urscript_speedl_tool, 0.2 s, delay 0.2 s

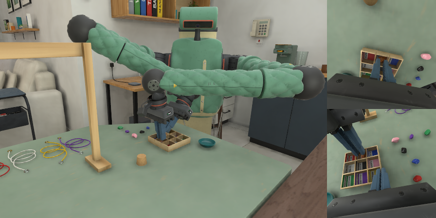R 17 349 831, -53 71 -47, -67 0 74, 2. L -4 335 736, 11 99 10, -67 0 74, 9. Camera 373, 0 30 95, 100 -1 0

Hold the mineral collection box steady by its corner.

speedl(in_tool([0.000, 0.000, 0.000, 0.00, 0.00, 0.00]), a=5) # right
rq_move(254) # right
speedl(in_tool([0.001, 0.003, 0.012, 0.00, 0.00, 0.00]), a=5) # left
rq_move(233) # left
